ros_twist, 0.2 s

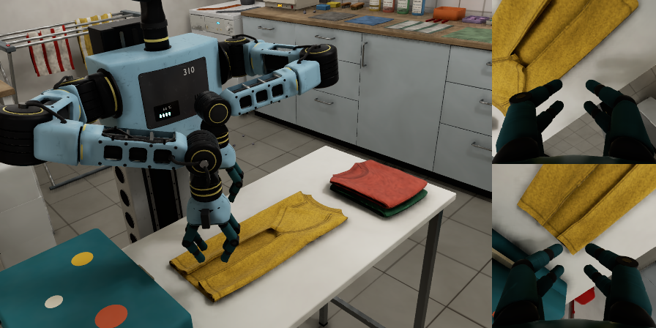R 461 -169 107, -1 0 -100, 68 73 0, 31, tips 19 -23 131, 19 24 131, -19 23 131, -19 -24 131. L 297 -22 107, 0 0 -100, -68 -73 0, 32, tips 18 24 132, 19 -24 131, -19 -24 131, -19 24 131. Base. Camera 1086 -567 688, -69 55 -47, 65 76 -6

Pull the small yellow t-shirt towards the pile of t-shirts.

right_twist: {linear: {x: 0.030, y: -0.005, z: -0.006}, angular: {x: 0.02, y: -0.02, z: 0.65}}
right_gripper: {position: 0.031}
right_thumb: {thumb_x: 0.000, thumb_y: 0.000, thumb_z: 0.000}
right_index: {index_x: 0.000, index_y: 0.000, index_z: 0.000}
right_middle: {middle_x: 0.000, middle_y: 0.000, middle_z: 0.000}
right_ring: {ring_x: 0.000, ring_y: 0.000, ring_z: 0.000}
left_twist: {linear: {x: -0.001, y: -0.106, z: -0.007}, angular: {x: 0.00, y: 0.01, z: 0.68}}
left_gripper: {position: 0.032}
left_thumb: {thumb_x: 0.000, thumb_y: 0.000, thumb_z: 0.000}
left_index: {index_x: 0.000, index_y: 0.000, index_z: 0.000}
left_middle: {middle_x: 0.000, middle_y: 0.000, middle_z: 0.000}
left_ring: {ring_x: 0.000, ring_y: 0.000, ring_z: 0.000}
cmd_vel: {linear: {x: 0.000, y: 0.000}, angular: {z: 0.00}}
